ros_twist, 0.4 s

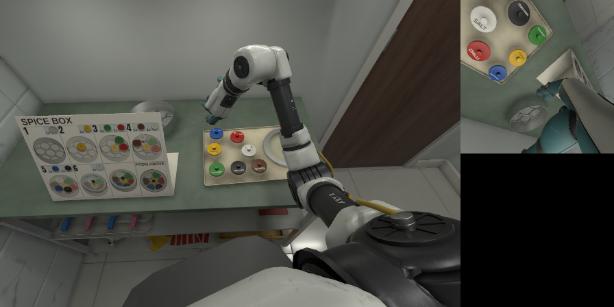R 557 -182 273, 89 8 -45, -43 45 -78, 96, tips 15 -12 123, 24 105 124, 6 106 125, -10 40 66, -22 39 60. Base. Camera 68 -31 698, 54 -22 -81, -37 -93 0

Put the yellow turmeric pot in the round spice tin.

twist: {linear: {x: -0.001, y: -0.015, z: -0.030}, angular: {x: 0.61, y: 0.44, z: -0.88}}
gripper: {position: 0.096}
thumb: {thumb_x: 0.000, thumb_y: 0.000, thumb_z: 0.000}
index: {index_x: 0.000, index_y: 0.000, index_z: 0.000}
middle: {middle_x: 0.000, middle_y: 0.000, middle_z: 0.000}
ring: {ring_x: 0.000, ring_y: 0.000, ring_z: 0.000}
little: {little_x: 0.000, little_y: 0.000, little_z: 0.000}
cmd_vel: {linear: {x: 0.000, y: 0.000}, angular: {z: 0.000}}
